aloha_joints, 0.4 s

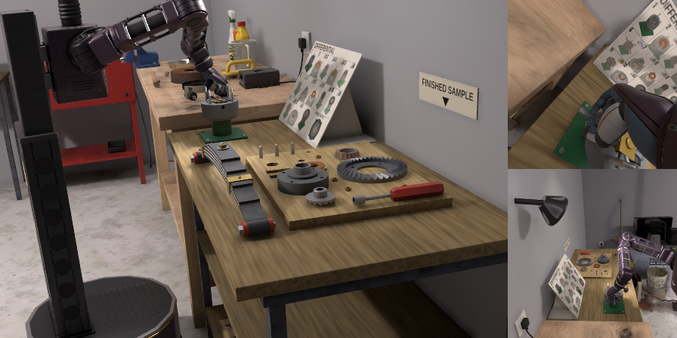R joints 114 25 -125 114 74 -66 104, 469 -63 102, -22 0 -98, 95 -22 -21, 0, tips 15 30 90, 15 47 91, 5 37 53, -8 36 47, -18 35 43. Torso joints 641. Base. Camera -208 -2004 514, 36 88 -31, 91 -40 -7
[1.992, 0.434, -2.190, 1.997, 1.299, -1.151, 1.816, 0.00, 0.015, 0.030, 0.090, 0.015, 0.047, 0.091, 0.005, 0.037, 0.053, -0.008, 0.036, 0.047, -0.018, 0.035, 0.043, 0.641, 0.000, 0.000, 0.000]

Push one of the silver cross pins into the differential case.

[2.005, 0.333, -2.217, 1.940, 1.367, -1.263, 1.723, 0.00, 0.015, 0.036, 0.087, 0.016, 0.043, 0.089, 0.005, 0.037, 0.053, -0.008, 0.036, 0.047, -0.018, 0.035, 0.043, 0.641, 0.000, 0.000, 0.000]
